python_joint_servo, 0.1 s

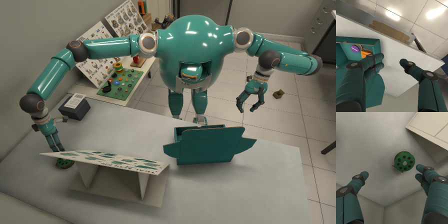R joints 68 99 -59 66 100 -76 -42, 461 -669 897, 7 -11 -99, 87 49 1, 105, tips 0 -62 146, 12 60 147, -12 61 147. L joints 64 74 -20 139 89 -100 -16, 382 213 956, 21 -13 -97, 2 99 -13, 34, tips 0 26 145, 12 -25 147, -12 -25 146. Torso joints 423. Base. Camera 894 -148 1580, -64 -1 -77, 4 100 -4
right.servo_j([1.191, 1.720, -1.024, 1.143, 1.742, -1.332, -0.740])
right.gripper.move(0.105)
right.move_thumb(0.000, -0.062, 0.146)
right.move_index(0.012, 0.060, 0.147)
right.move_middle(-0.012, 0.061, 0.147)
left.servo_j([1.122, 1.292, -0.355, 2.428, 1.553, -1.745, -0.278])
left.gripper.move(0.034)
left.move_thumb(0.000, 0.026, 0.145)
left.move_index(0.012, -0.025, 0.147)
left.move_middle(-0.012, -0.025, 0.146)
torso.move(0.423)
base.move(0.000, 0.000, 0.000)

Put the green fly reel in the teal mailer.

right.servo_j([1.262, 1.602, -1.020, 0.965, 1.664, -1.377, -0.728])
right.gripper.move(0.106)
right.move_index(0.012, 0.061, 0.147)
left.servo_j([1.123, 1.291, -0.356, 2.429, 1.553, -1.746, -0.277])
left.move_middle(-0.012, -0.026, 0.146)
